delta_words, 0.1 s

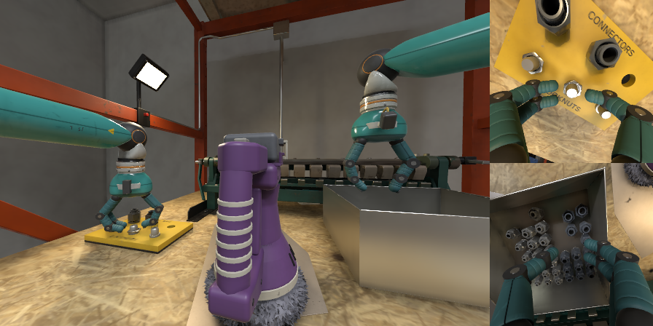R 273 48 343, 0 100 0, -91 0 41, 38, tips 0 -28 146, 12 27 147, -12 27 147. L -286 175 423, -2 100 6, 95 0 32, 35, tips 0 27 129, 12 -25 131, -12 -25 131. Base. Camera 1105, 0 1 100, 100 0 0

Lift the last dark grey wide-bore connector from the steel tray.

R down 3 near 1 cw 28 open 1t500500500i500500500m500500500 L up 22 open 1t500501500i500499500m500499500 B500500500
